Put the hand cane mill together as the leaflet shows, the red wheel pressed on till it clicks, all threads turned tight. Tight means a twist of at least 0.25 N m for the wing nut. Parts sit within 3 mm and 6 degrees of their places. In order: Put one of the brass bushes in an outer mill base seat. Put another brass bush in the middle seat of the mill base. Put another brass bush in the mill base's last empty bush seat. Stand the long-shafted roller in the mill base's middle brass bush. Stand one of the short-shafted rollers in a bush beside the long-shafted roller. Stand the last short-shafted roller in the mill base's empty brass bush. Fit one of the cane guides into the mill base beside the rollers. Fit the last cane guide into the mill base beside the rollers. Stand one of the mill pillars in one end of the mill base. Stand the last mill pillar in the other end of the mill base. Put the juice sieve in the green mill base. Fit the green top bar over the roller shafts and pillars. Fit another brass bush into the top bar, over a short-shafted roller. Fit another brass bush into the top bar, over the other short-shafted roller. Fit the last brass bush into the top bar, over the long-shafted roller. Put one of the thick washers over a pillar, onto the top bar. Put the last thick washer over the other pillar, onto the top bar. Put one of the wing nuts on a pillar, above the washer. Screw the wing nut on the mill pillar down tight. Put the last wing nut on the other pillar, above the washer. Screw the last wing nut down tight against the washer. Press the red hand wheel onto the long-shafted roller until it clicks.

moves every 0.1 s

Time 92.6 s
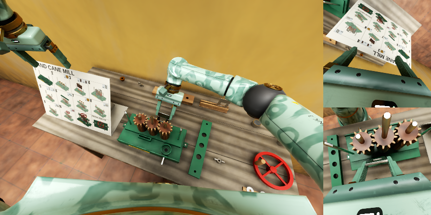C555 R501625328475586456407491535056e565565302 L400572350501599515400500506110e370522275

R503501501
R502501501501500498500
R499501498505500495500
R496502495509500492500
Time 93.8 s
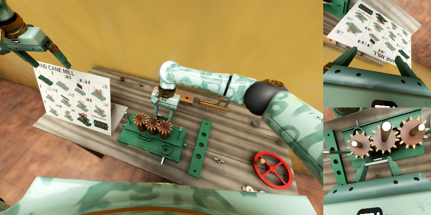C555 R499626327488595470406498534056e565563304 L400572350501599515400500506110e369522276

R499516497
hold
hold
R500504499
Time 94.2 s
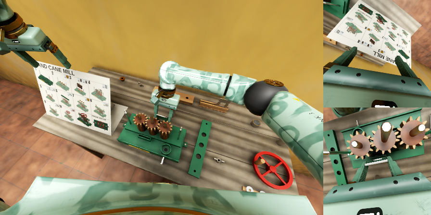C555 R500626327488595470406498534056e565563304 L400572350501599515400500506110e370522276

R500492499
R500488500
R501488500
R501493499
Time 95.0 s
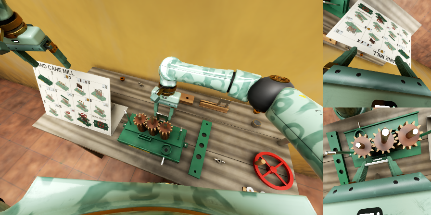C555 R500622326488595470406498534056e567560304 L400572350501599515400500506110e370522275

hold
hold
R501502501496500503500
R502504502492500506500
R502505503490500507500
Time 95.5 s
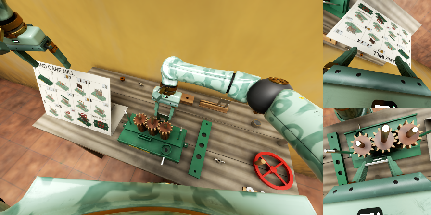C555 R500623326483592464406496534056e567562304 L400572350501599515400500506110e370522275

R502505503491500507500
R501504502493500506500
R501504501495500504500
R502504501
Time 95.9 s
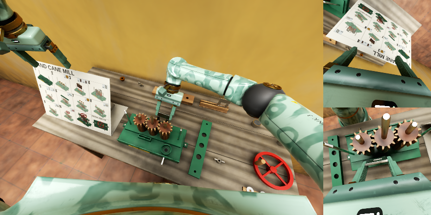C555 R501625328476586454407492535056e565565303 L400572350501599515400500506110e370522275

R503504500
R503502500
R503501501
R501502499504499496500
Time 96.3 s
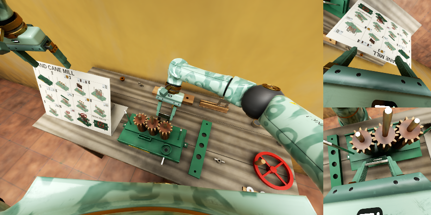C555 R502626328475585454407491535056e565566302 L400572350501599515400500506110e370522275

R499503496508499492500
R498503495509500491500
R498504495508500492500
R498505496506500494500
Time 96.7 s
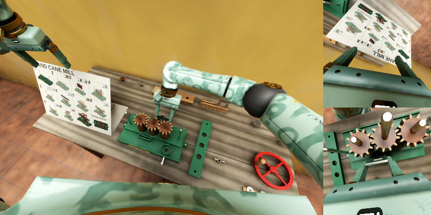C555 R500628326484592465406497534056e565564303 L400572350501599515400500506110e370522275

R498506497504500497500
R499506497
R500505498
R500503499
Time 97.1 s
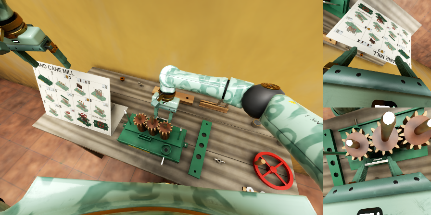C555 R500631326487594468406498533056e565565303 L400572350501599515400500506110e370522275

R500502499
hold
hold
hold
R500500499500500500510
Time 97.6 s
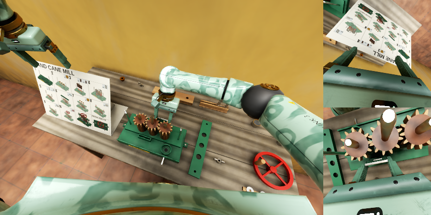C555 R500631326487594468406498533056e565565302 L400572350501599515400500506110e370522275

R501498500
R501490500
R501481501
R506472503501500499500
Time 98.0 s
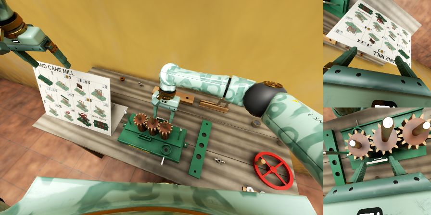C555 R500627326487594468406498534066e566563303 L400572350501599515400500506110e370522275

R515468505502500499500
R530473511503500499500
R543483516504500498500
R549490518505500498500
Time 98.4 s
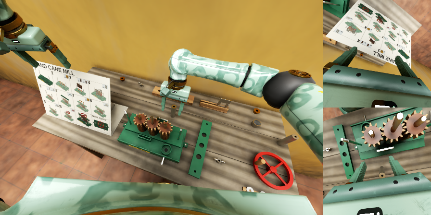C555 R512616330489596473406499534066e576555304 L400572350501599515400500506110e370522275

R551495519505500498500
R551498519505500497500e530498490
R552499519505500497500e529500488
R552500518505499497500
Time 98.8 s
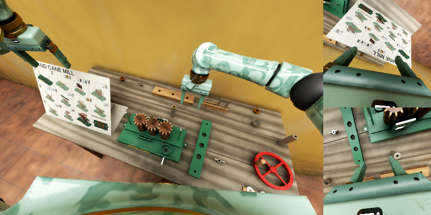C555 R534614338492598481406499534066e590554300 L400572350501599515400500506110e370522275

R552500519506499497500
R551500519506500498500
R551500519506500498500
R551502518505500497500
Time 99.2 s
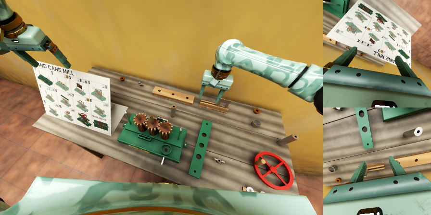C555 R557614347495599489406499533066e601553294 L400572350501599515400500506110e370522275

R551503518505500497500
R550507518506500497500
R547511517506500498500
R537517513504500498500
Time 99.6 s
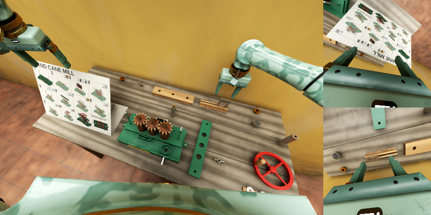C555 R578617355499600497406500533066e606554290 L400572350501599515400500506110e370522275

R525521509503500499500
R511518505502500499500
R502513501
R499507499
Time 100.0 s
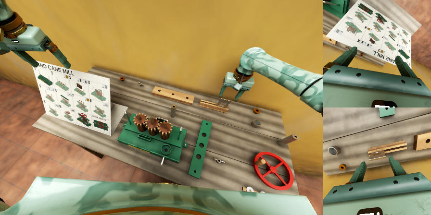C555 R585625357500600500406500533066e605558289 L400572350501599515400500506110e370522275

R500504499
hold
hold
hold
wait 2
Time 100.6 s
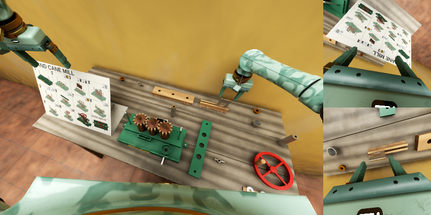C555 R585626357501600500406501533066e605558289 L400572350501599515400500506110e370522275

R498505498500501501500
R497510498
R498514498500501500500
R499515499
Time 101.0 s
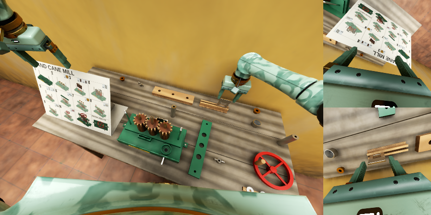C555 R584630357500600500406500534066e604560289 L400572350501599515400500506110e370522275

R500513499
R500509499
R500505499
hold
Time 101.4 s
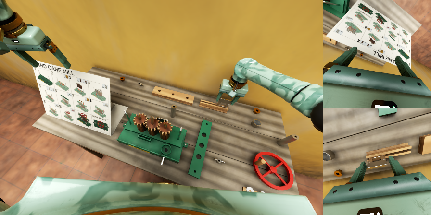C555 R584634356500600500406500534066e603562289 L400572350501599515400500506110e370522275

hold
R500500500500500500460
R500500500500500500460
R500499499500500500460
R500499499500500500490
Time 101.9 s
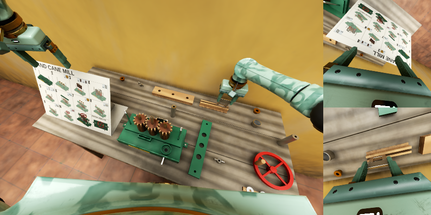C555 R584635356500600500406500534056e603562289 L400572350501599515400500506110e370522275

R500498500500500500490
R500489500500500500490
R500479500
R500467500
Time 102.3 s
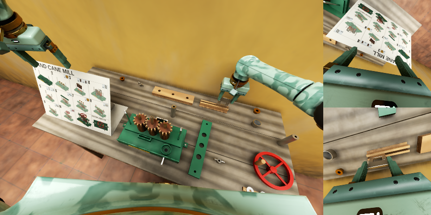C555 R584630356500600500406500534056e604561289 L400572350501599515400500506110e370522275

R497458499
R490452495501500500500
R483451492
R474455487501500499500
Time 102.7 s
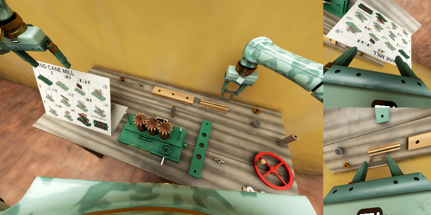C555 R580611355500600501406500534056e609552288 L400572350501599515400500506110e370522275

R466461483501500498500
R460469480502500498500
R456475478502500499500
R454481477502499499500
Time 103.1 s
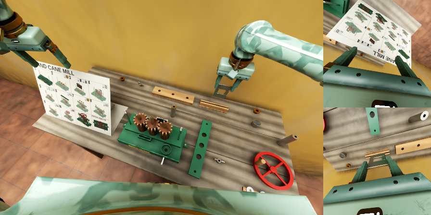C555 R564598346503600504406501534056e609545289 L400572350501599515400500506110e370522275

R452484476502499499500
R451487476502500499500
R451488476502500499500
R451487475502500498500
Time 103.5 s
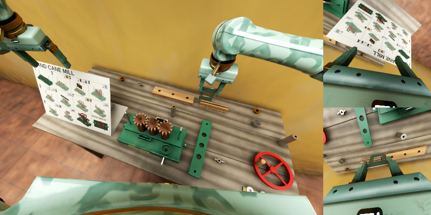C555 R543592336505600507406502534056e602539295 L400572350501599515400500506110e370522275

R451487476502500498500
R452488476502500499500
R452488476502500499500
R453487476502500499500e461484514
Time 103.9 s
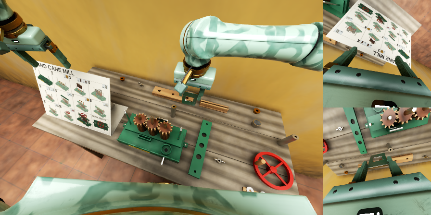C555 R522587326508599510406504534056e587531303 L400572350501599515400500506110e370522275

R452488475502499499500e458484512
R452488475503499499500e453485510
R452489476503500499500
R452494476502500499500
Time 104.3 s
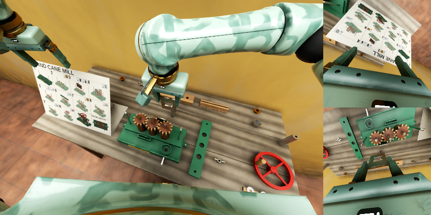C555 R501582315511599513406505534056e567524307 L400571349501599515400500506110e370522275

R453502476502500499500
R456515477502500499500e449504498
R461526479502500499500e454516497
R470538484e464526497
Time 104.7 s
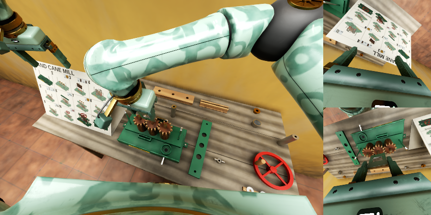C555 R482589306514598516406507535056e545525307 L400572350501599515400500506110e370522275

R478546488501499500500e474535497
R487550493
R494550496
R499543499
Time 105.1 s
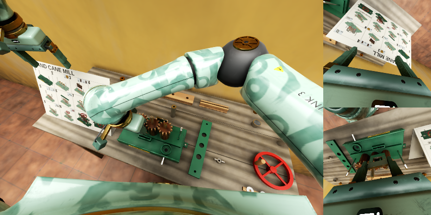C555 R475610303514598517406507534056e536540306 L400572350501599515400500506110e370522275

R501532502
R503521505
R503511507
R502505505
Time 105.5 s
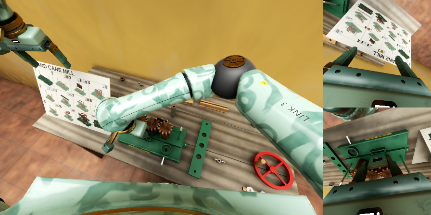C555 R476620305513598517406507534056e537547305 L400572350501599515400500506110e370522275

R501502502
R501501500
hold
hold
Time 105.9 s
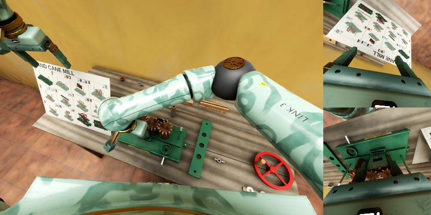C555 R476621306513598517406507534056e537548305 L400572350501599515400500506110e370522275

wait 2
R501502499501500500500
R502505498
R501506498
R501506499e501508499
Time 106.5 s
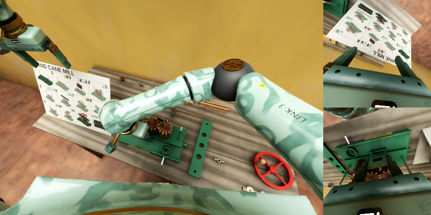C555 R477623305513598518406507534056e537549305 L400572350501599515400500506110e370522275

R500504499
R498502499
R497502498
R497501497500500501500
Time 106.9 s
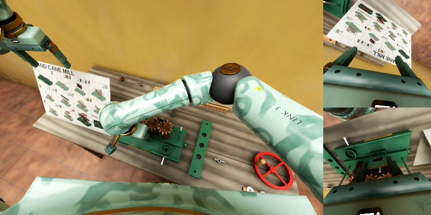C555 R476625305513598518406507534056e537551304 L400572350501599515400500506110e370522275

R500501500497500504500
R503502504493500508500
R505502505491500509500
R505503505492500507500
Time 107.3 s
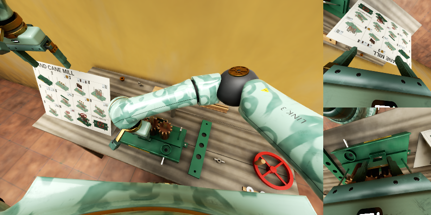C555 R477626306504599509406501534056e544554305 L400572350501599515400500506110e369522275

R504505503495500504500
R503507502
R501506501
R501505502
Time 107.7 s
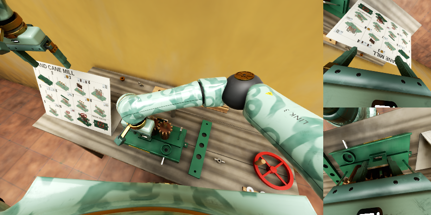C555 R478629307500600504406499534056e548558305 L400572350501599515400500506110e370522275

R501503501
R501501501
hold
hold
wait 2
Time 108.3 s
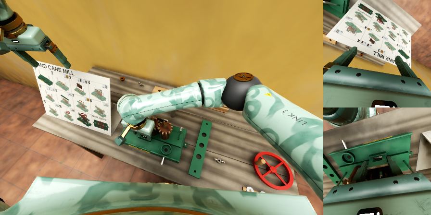C555 R478629307500600504406499534056e548558305 L400572350501599515400500506110e370522275

R500499500501500500510
hold
hold
hold
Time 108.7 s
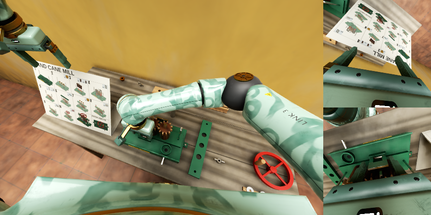C555 R478629307500600505406499534066e547558305 L400572350501599515400500506110e370522275

R500498500
R501490500
R501480499
R501468500
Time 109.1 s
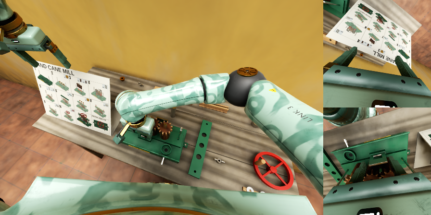C555 R478623307500600505406499534066e548555305 L400572350501599515400500506110e370522275

R501457501
R504451504501498500500
R507450508501495500481e510468505
R513453515503492500500e516473504
